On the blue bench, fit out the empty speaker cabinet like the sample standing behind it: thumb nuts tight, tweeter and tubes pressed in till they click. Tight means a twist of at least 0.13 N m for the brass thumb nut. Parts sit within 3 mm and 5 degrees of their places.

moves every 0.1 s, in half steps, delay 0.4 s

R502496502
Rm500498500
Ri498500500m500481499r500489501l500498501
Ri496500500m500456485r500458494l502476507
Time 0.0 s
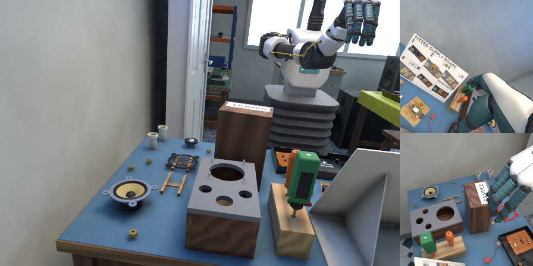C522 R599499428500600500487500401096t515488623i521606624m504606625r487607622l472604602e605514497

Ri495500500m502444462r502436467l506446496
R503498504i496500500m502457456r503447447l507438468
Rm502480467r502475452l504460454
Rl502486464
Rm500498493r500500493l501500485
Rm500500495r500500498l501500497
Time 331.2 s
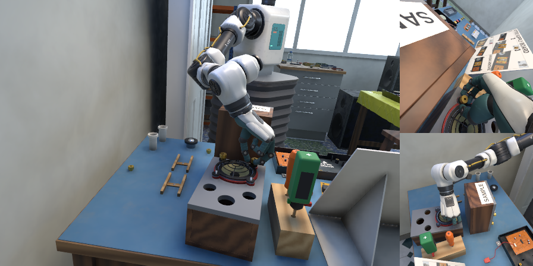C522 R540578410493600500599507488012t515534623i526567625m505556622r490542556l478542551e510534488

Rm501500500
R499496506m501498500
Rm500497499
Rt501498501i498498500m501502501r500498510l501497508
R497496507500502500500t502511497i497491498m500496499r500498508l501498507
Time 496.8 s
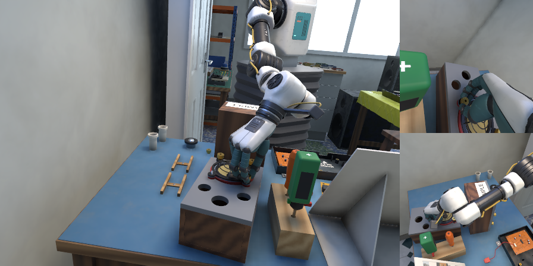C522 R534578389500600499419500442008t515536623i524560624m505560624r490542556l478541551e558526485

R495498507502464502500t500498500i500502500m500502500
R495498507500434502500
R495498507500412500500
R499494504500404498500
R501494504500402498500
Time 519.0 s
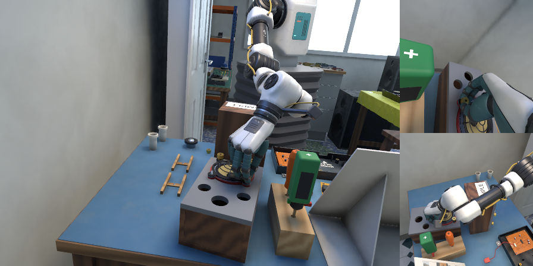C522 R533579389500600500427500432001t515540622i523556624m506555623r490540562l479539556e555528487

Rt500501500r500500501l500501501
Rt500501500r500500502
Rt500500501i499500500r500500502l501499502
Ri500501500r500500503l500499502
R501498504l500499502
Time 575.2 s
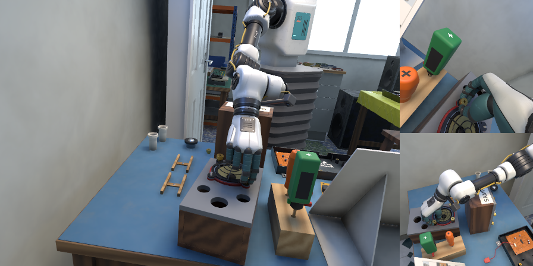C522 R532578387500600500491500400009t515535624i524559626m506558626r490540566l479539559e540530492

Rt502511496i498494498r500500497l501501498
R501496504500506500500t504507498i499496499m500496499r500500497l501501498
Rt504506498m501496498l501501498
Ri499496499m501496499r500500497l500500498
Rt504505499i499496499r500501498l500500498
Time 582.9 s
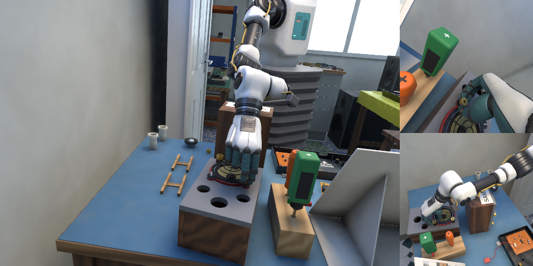C522 R532578387500600500484500401012t515533624i524561626m507559626r490540566l479539560e541531492

R502494502500528500500t503527488i498486494m499486493r500500497l501500497
R502496502500524500500t503527488m499487493l501500497
Rt503525489i497488495m499488494r500500497l501501498
R501494504t505523491i497490497m500489495r500500497l500500498
Rt505521492i498491497l500500498
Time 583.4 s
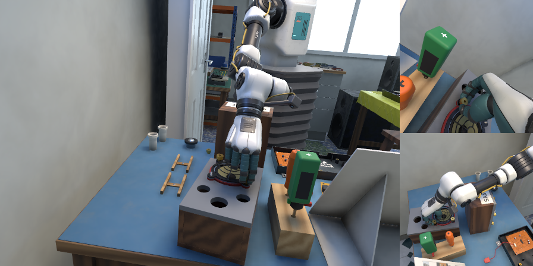C522 R532578387500600500477500403008t515535624i524559625m506557625r490541565l479539558e542531492

Rt505519493i498491497m500490496r500500497l500500498
Rt504517494i498492497m500491496r500501497l500501498
R501496504500510500500t504513496i498494498m500493497l500501498
R500496502500528500500t504511496i498495498m500494497l500501498
R501496504500532500500r499501498
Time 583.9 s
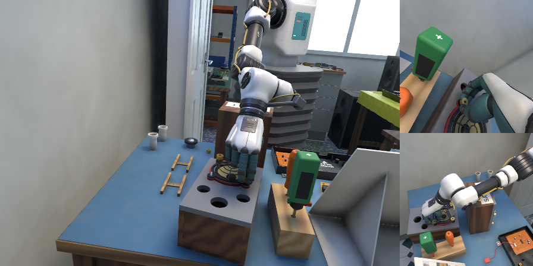C522 R533578387500600500469500405007t514536624i524558625m505558625r490540560l479540554e544531491

R501496504500522500500l500501499
R501496504t506515495i499494498m500492496r499501499
Rt507520493i498491497m500489495r500501499
Rt507522491i498490496m500488494
R501496504498502500500t507522491
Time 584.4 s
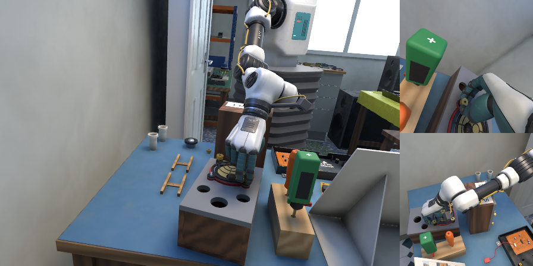C522 R533578387500600500456500410008t513535624i524558625m505559625r490542557l479541552e547531490

R501496504500518500500
R501494504500532500500t508521492
R500494502500528502500
hold
R501494504500504500500t510520493i497492497m499488495
Rt510519493
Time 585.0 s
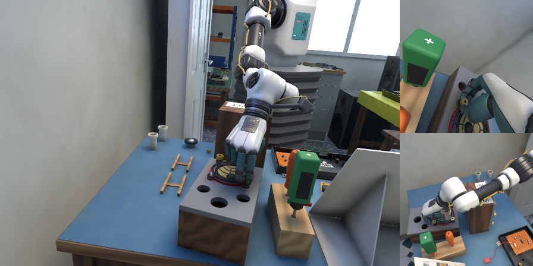C522 R533578387500600500452500412007t513536623i525557625m506558625r490543556l478542551e548531490

Rt511518493
R501496504500510500500t511517494i498492497m500489495
R501496504500526500500
R505496503500532500500m500492496
Rm500495498
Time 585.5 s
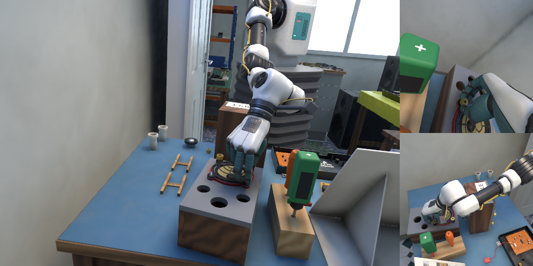C522 R533578387500600500441500419008t512535624i524558625m506559625r490543556l478542551e551529488

hold
R504494501498502500500
hold
hold
R504496501500516500500t511517494
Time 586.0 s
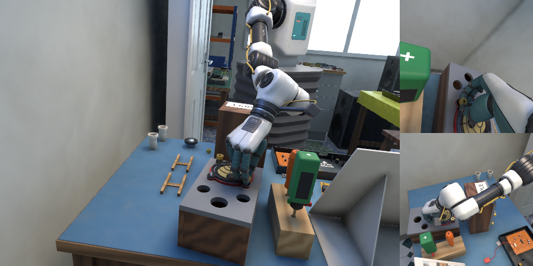C522 R532578387500600501430500429007t513535624i524559625m506555624r490543556l478542551e555527486

R506496499500528500500
R506496499500526500500
hold
R504496501t510516494
hold
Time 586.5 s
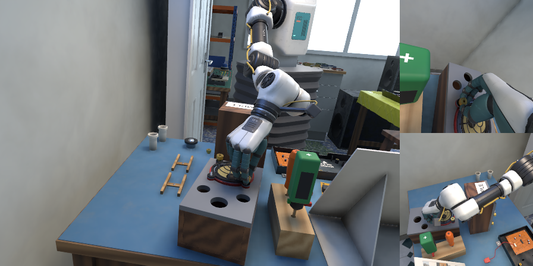C522 R532578387500600500427500431007t513535624i524559625m507555624r490543556l478542551e555526486

Rt505517494
Rt504519493i497490497m499493497
Rt502510497i499495498m500496498
Rt500499500i501500500m501500500
Rt501498500i501502500m501502500
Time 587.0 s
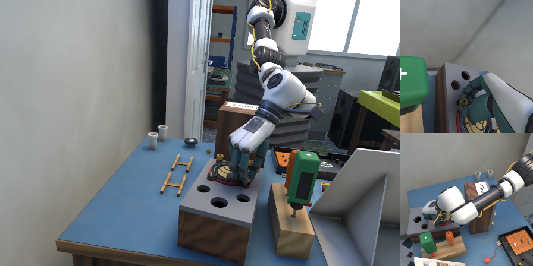C522 R532578387500600501420500440008t518535624i524558625m507556625r490543556l478542551e559523483

Rt501496500i500504500m500504500
Rt501497500i499504500m500504500
hold
Rt500499500m500502500
hold
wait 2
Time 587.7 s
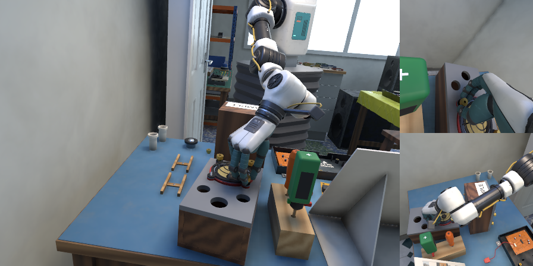C522 R533578387500600500420500440016t519530624i524562625m507561625r490543556l478542551e559523483

R499496504500470498500t500501500m500499500
R499496504500438500500
R497496507500414500500
R499494506498404500500m500499500
R499492504498418498500t499500500m500502500r500499502l500499501
R500494502498452498500t498500500r500500503l501498502
R502494502500482500500r500500503l501498503
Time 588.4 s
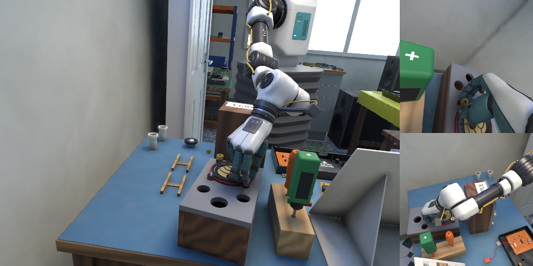C522 R533578387500600501437500422017t519531624i524563625m507562625r490543556l478542551e554527486

Rt498499500r500499505l500499505
R501496504500500500500r500499505l501499505
Rt498499500r500499505l501500504
Rr500499504l501500503
hold
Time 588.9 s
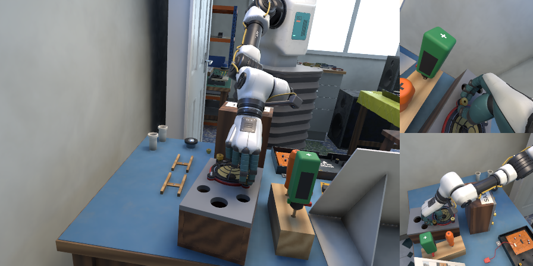C522 R533578387500600500478500403017t517531624i524563625m507563625r490542559l478540554e543531492

R500496502
R500498502t499504500i500495500m500495500
hold
R501500504500502500500i500495500
Rt500503500i500495500m500495500
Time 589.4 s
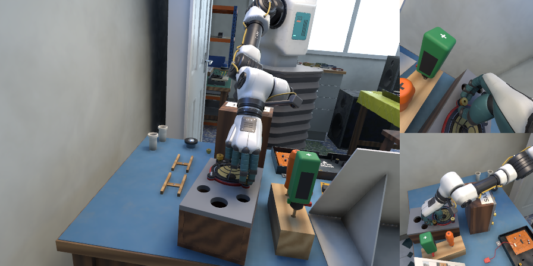C522 R532578387500600500477500403018t516530624i524563625m507563625r490540566l479539559e542531492

R501498504500502500500t500503500i499495500m500495500
R501498504500502500500t500504500i499494500m500495500
R503498504500512500500i499499500m500494500
R503498504500528500500t501507498i499495498m499496498
R503496504500530500500t503525489i497486494m499488493r500500498l500500498
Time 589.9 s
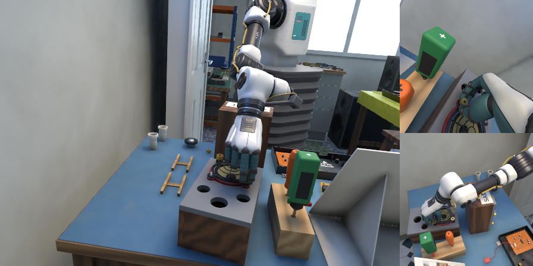C522 R532578387500600500476500403008t515534624i525557626m507558625r490540566l479539559e543531492

R503496504500520500500t506540477i495478489m498481487r500500497
Rt508543472i494476487m498477484l501500497
Rt508540476i494479489m497478486r500500497
Rt507533482i495481491m499484491r500500497l501501498
R502494500498502500500t508537478i493476488m499485491l500500498
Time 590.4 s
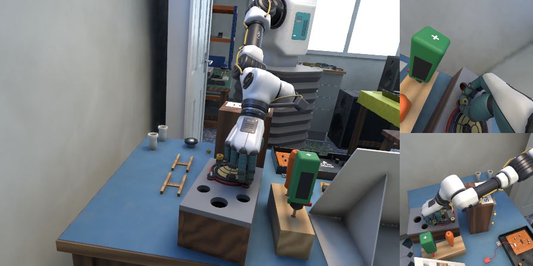C522 R532578387500600500462500407003t514537624i524554625m507555626r490540565l479539558e546531491

R502494500498518500500t509541474i492473485m499483489r500500497l500500498
R502496500500534500500i493471484m499483489l500500498
R504494499500530502500r500501497l500501498
R504494499500516502500l500501498
Rt508539475i492475488m499483489l500501498
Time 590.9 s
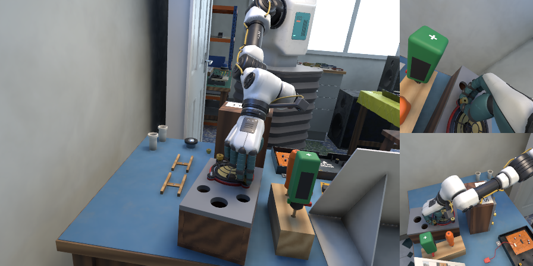C522 R532578387500600500459500409001t514538623i525557626m506552624r490540561l479540555e546531491

Rm498482487r499501498l500501498
Ri488471487
Rt504534476i487468486m498485488r499501499
Rm499491492r499502499
Rt504515488i492482490m499497497
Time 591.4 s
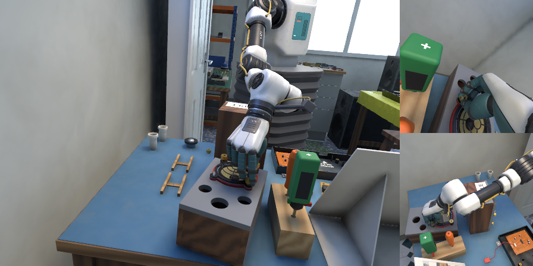C522 R534578387502600497446499416000t518547621i529558626m506546623r491541557l478541552e549531490

R504486497t502500501i496490494
Rt502496505m499500499
Ri498494496m500501501
Rt503495505i499496498m500503502r500500501
Rt501480513i502507503m501513507r501498503l501498502
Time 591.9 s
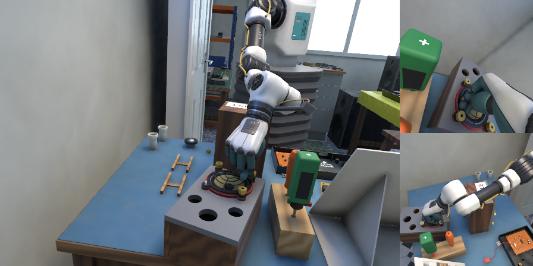C522 R533579387501600498446499416000t516578602i519536618m505531613r490543556l478542551e549531490

Rt498466517i505519506m501520508r500499505l501499504
Rt497458519i504522507m501525510r500498506l501498508
Rt496458519i504521507m500523510
Rt497461517i504518505m499519508r500500502
Rt498462514i503517504m499519507r500500504
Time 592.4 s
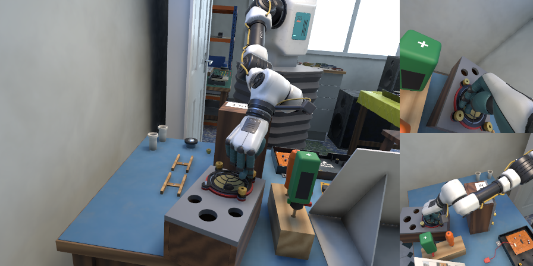C522 R533578387500600500445500416000t515578603i521539620m505534615r490542557l478540552e550530489

Ri500506500
Ri499503500m500508503
hold
Rt500497501i499500499m501505502
Rt501498501m501504502
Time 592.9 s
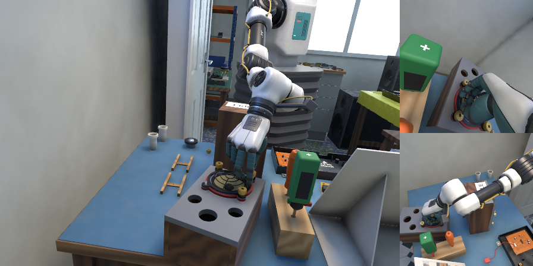C522 R533577387500600499445499416010t514535622i526563627m504556623r490541564l478539559e550530489

hold
hold
R502498510t501497501i499501500m501502501
R502486510
R502474510502494498500t500497501
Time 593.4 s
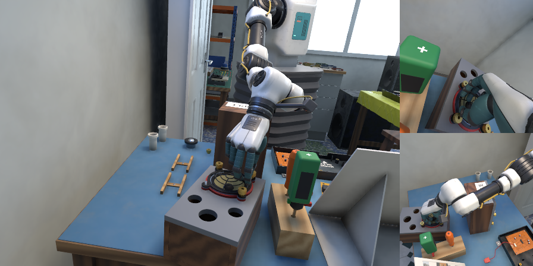C522 R533577386499600499446499416018t514531623i525565626m505563624r490541566l478539559e550530489

R503464507500486498500
R504468509500476500500
R504476509500466500500
R504488511500462500500
R504492509500460500500
R506496509500462500500
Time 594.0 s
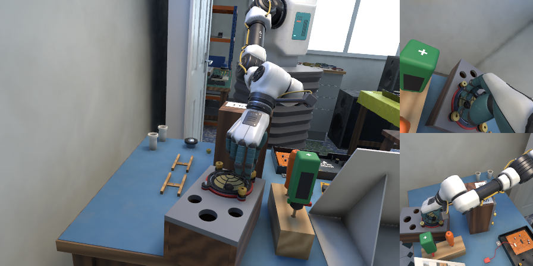C522 R533573387500600500449500414021t515529624i524565626m506565625r490541566l479539559e548530490

R506494509500460500500
R506496511500460498500
R504496511500460498500
R506496511500460500500
R506496511500462500500
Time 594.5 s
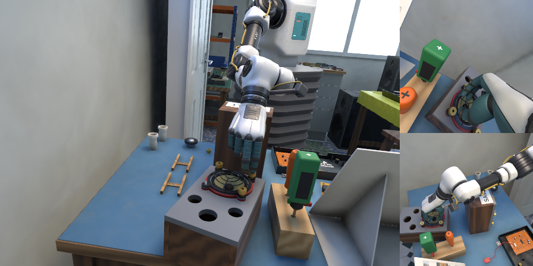C522 R534571389500600500476500403021t515529624i524565626m506565625r490541566l479539559e540532493

R506496511500462500500
R504496509500462500500
R506496509500460500500
R506498509500460498500
R506498511500460498500
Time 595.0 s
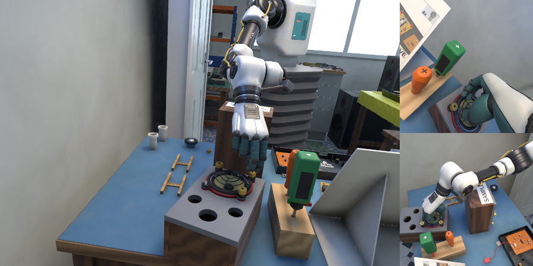C522 R535571391500600500509500400021t515529624i524565626m506565625r490541566l479539559e534531495

R506500511500462500500
R504504509500466500500
R503506507500474500500
R502502508500484500500
R503498506
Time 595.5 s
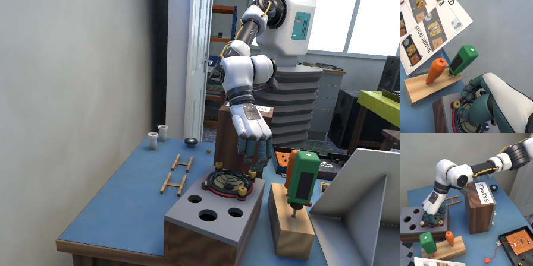C522 R536571392500600500541500409021t515529624i524565626m506565625r490541566l479539559e530527493

hold
hold
hold
R501506504t500501500i500499500m500499500
R501516504
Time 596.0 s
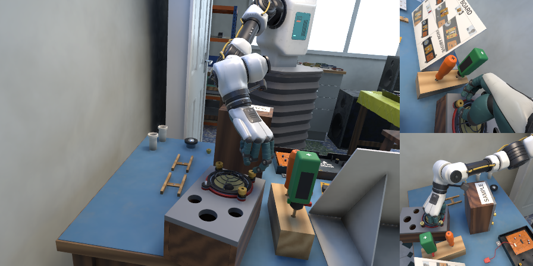C522 R537573393500600500557500418021t515529624i524565626m506565625r490541566l479539559e531525491

R501524504
R503522504
hold
R503502504
hold
hold
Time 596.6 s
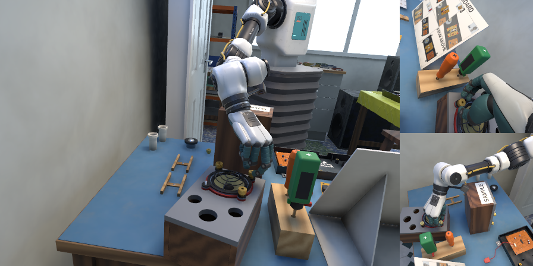C522 R537576393500600500557500418020t515529624i524565626m506564625r490541566l479539559e532525491

hold
Rt500504499i500497499m500499499
Rt501516495i499492497m500493497r500500498l500500499
Rt500506498i500496499m500497499r500500499l501500500
Rt502517494i499492498m500492498r500500498l500500498
Rt504528487i498486495m499489495r500500497l501500497
Rt504531485i497484494m499487494
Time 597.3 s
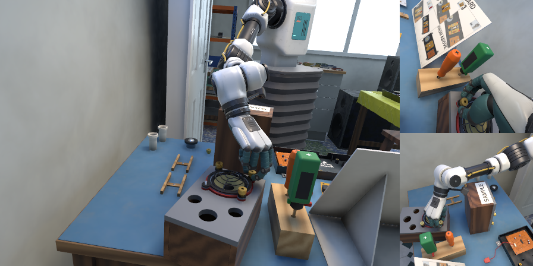C522 R537578393500600500557500418017t515531624i524563625m506563624r490541566l479539559e533525491

Rt504529487r500500497l501501498
Rt503524490i498487496m500491496r500500497l501501498
R501494506t503520492i499490496m500493497l500501498
R502496512t502514495i499493498m500496499r500500497l500500498
R502496520t501509497i498496498m500498499l500500498
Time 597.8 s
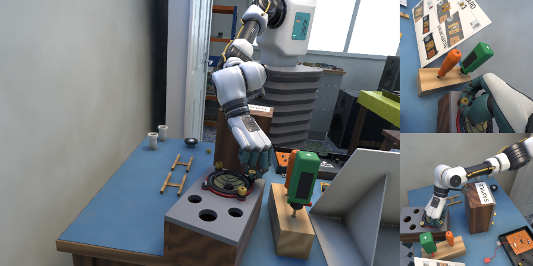C522 R537578393500600500557500418008t515536622i523560624m506558623r490540562l479539556e533525491

R503496526500498500500t500505499i499497499m500498499r500501497l500501498
R504496530t501501500i499498499m500498499l500501498
R502496530t501500500
R502496530i499496499r500502499
R502498530t501503499i499495499m500495498
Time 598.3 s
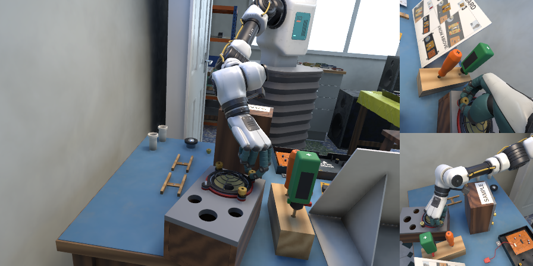C522 R537578394500600500557500418009t515537623i524561625m506561624r490540559l479540553e531526492

R501498528500498500500t501508498i499493498m500493497
R503498524t502510497i499492498m500491497l500501500
R502498520502498500500
Rt502508498m500492497
Rt501505498i499495498m501494497
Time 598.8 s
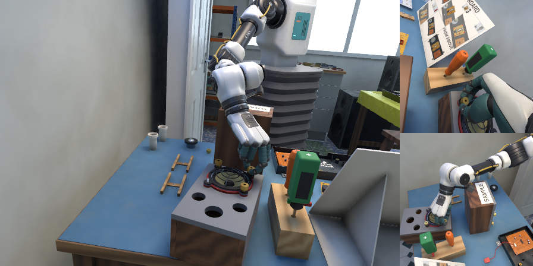C522 R537578400500600499558500418010t515536623i524561625m505562624r490543557l478541551e525529498

Rt501503499i499496498m501495498r499500499
Rt501500500i499497499m501497499
Rt501499500
R500496512t501503499i499496499m500494498
R499498516500498500500
R500498522
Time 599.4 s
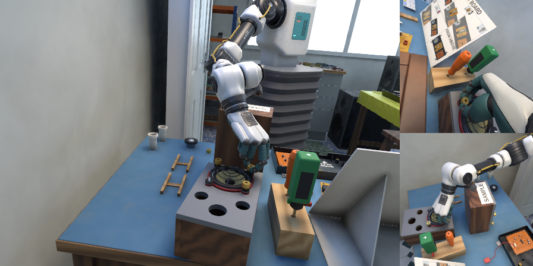C522 R537578402500600500559500419010t515536623i524561625m506562625r490543556l478542551e522530501

R501498524500496502500t501504499i499495498
R501498526502496502500m500493497
R501498526502494500500
R501498526t501505499
R501498524500496500500t501507498i499495499m500492497
R501496524500496500500
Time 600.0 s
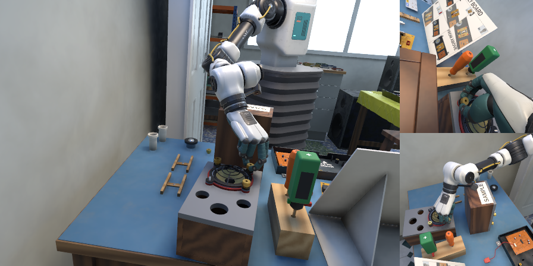C522 R537578404500600499560499420010t515536623i524561625m506562625r489543556l478542551e520530503

R499498525t501506498m500493497
R498498523502496502500t501504499m500494497
R500498520t501502500i499497499
Rt501501500m500495498
Rt501501500
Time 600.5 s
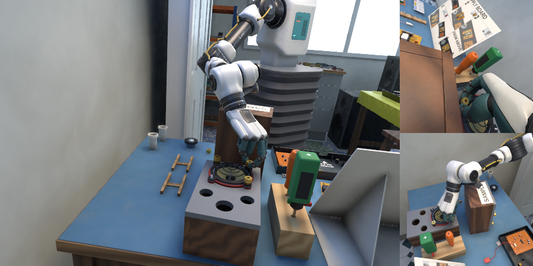C522 R537578408500600499563499422010t515536623i524560625m506562625r489543556l478542551e515529506

R500498508500500500500t501500500i499498499m500496499
Rr500500501l501499501
Rt501499500m500497499
Rr500499502l501499502
Rt500500499i500499500m500498499r500499500l500500501
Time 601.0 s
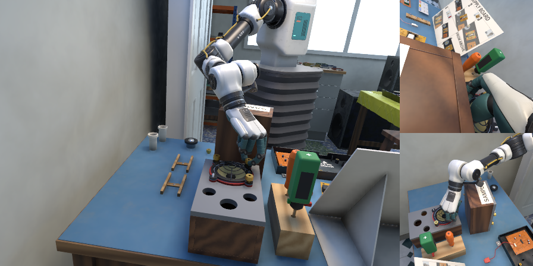C522 R537578411500600500564500423011t515536624i524560625m506562625r489543556l478542551e513528508

Rt500501500i500499500m500499500r500500499l500501499
Rt500498500i500502500m500502500
Rt500495501i500504500m500504500
R499498506i500504500m500504500
Ri500503500
hold
R500496502
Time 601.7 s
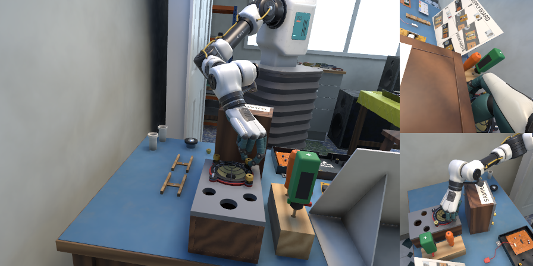C522 R537578411500600500564500423014t516534623i524562625m506565625r490542557l478542551e512528508

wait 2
R502486502
R502470498
R493458497500506500500
R479456498502518500500t500498500m500498500r500500501l500499501
R466468503504532499500t499497500r500498503l501498503
R460480504506540499500t499497500i500501500m500499500r500498506l500499502
